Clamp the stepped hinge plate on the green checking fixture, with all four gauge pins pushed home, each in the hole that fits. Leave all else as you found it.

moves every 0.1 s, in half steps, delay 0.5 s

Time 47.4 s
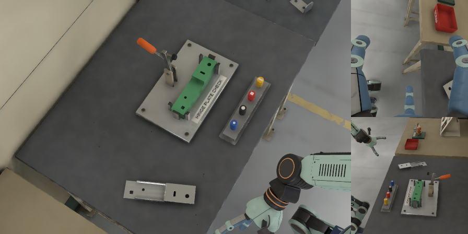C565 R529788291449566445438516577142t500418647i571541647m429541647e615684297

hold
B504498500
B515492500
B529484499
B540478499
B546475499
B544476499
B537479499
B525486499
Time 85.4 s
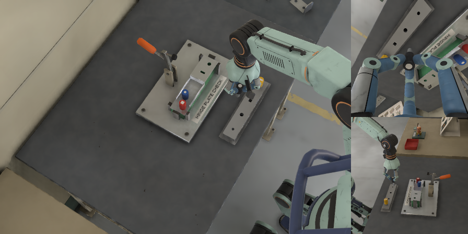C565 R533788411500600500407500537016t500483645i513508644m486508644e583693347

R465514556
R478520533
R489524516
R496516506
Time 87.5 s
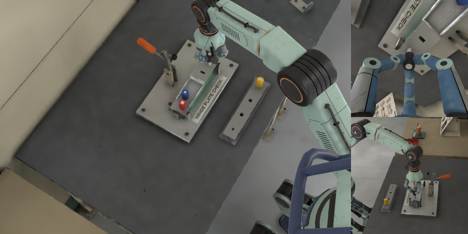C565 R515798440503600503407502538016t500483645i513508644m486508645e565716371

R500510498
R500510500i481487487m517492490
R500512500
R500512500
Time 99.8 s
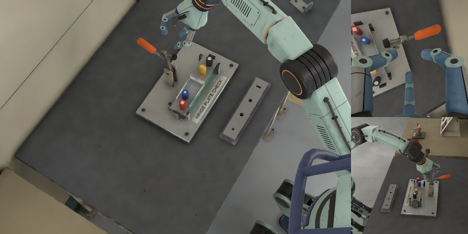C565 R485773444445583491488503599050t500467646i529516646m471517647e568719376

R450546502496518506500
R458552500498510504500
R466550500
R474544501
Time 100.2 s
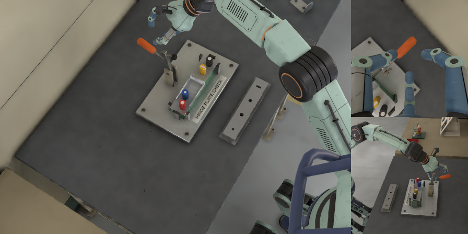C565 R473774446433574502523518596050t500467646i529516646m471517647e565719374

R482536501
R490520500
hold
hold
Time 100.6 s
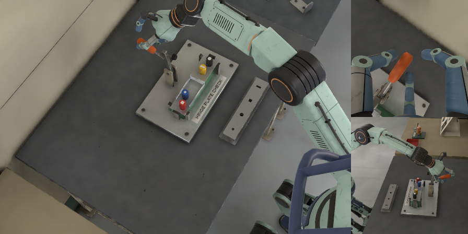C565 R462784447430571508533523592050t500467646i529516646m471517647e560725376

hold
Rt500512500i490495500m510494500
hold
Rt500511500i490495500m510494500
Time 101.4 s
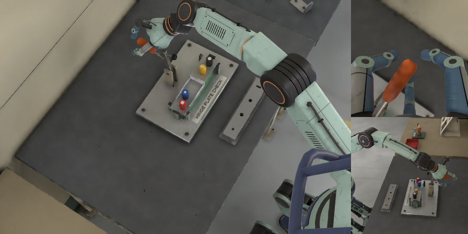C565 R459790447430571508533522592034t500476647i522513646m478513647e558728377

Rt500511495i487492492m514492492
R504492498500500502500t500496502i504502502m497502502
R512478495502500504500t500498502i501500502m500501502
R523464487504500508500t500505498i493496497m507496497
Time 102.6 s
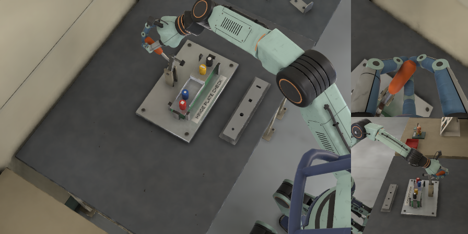C565 R468778440423563509529522593000t500490643i507502642m495501641e567712369

R549502470498498500500t500499501i501501502m498501502
R541508474t500497501i502502502m496502502
R537512476t500494503i506504503m491505504
R533512477t500484502i515509502m480511503
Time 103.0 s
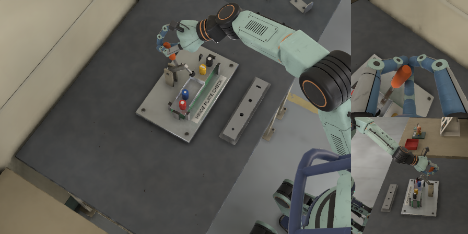C565 R482773433419557511527521594000t500490644i507503643m494503642e576701360

R529512481t500480501i519511501m474515501
R521510489i514508501m484509500
R510504496m495503500
R502502498
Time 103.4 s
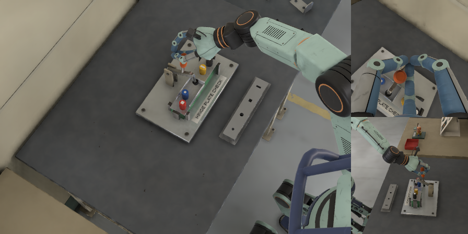C565 R491774427418557510527521594008t500487645i510506645m490506645e581696354

hold
Rm501499500
R500490500t500495500i505503500m496502500
R500472502m496502500
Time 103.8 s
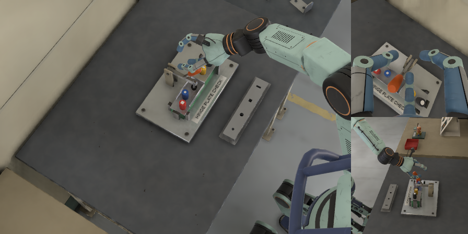C565 R496776424419557510526521594050t500468646i527516647m469518647e583695352

R500452500
R502436498
R516438493t500490500i509506500m491505500
R541456482t500490500i509505500
R569472469
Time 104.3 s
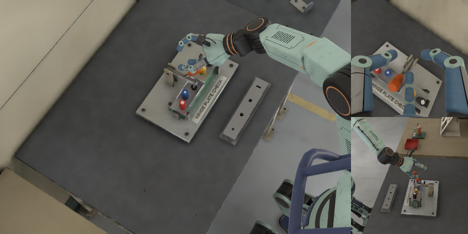C565 R496774424419557510526521594055t500464646i530517647m469518647e584694351

R594486458
R606492453
R606494451
R588496460
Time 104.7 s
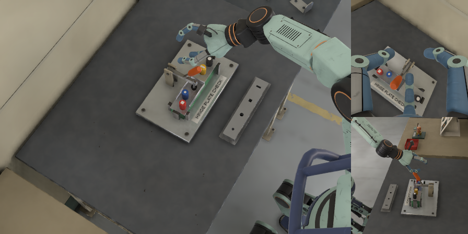C565 R499762423419557510526521594069t500457646i536521647m463521647e588690345

R563498471
R537500484
hold
hold
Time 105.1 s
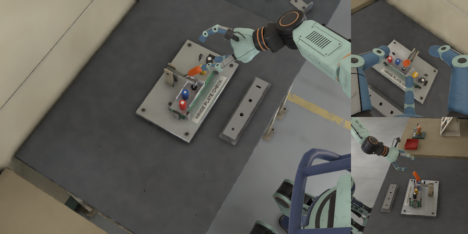C565 R519758413418557510527521594079t500452646i541524647m459524647e597685330

hold
R500500500
hold
hold
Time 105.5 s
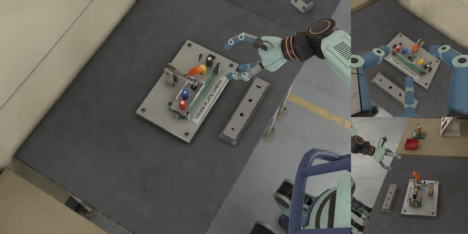C565 R531758407418557510527521594079t500452646i541524647m459524647e598684324

hold
hold
hold
hold
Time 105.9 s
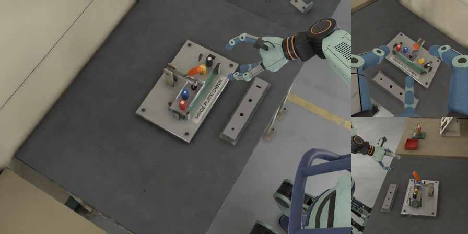C565 R531758407419557510526522594079t500452646i541524647m459524647e598684324

hold
hold
hold
hold
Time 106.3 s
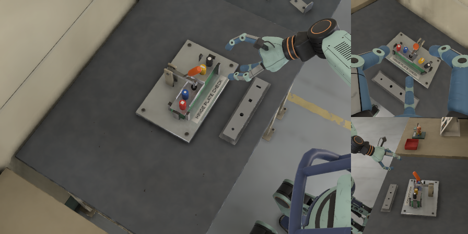C565 R531758407419557510526522594079t500452646i541524647m459524647e598684324

hold
hold
hold
hold
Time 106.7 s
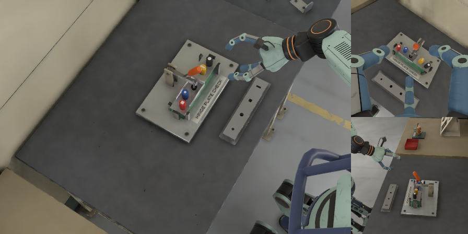C565 R531758407419557510526522594079t500452646i541524647m459524647e598684324

done
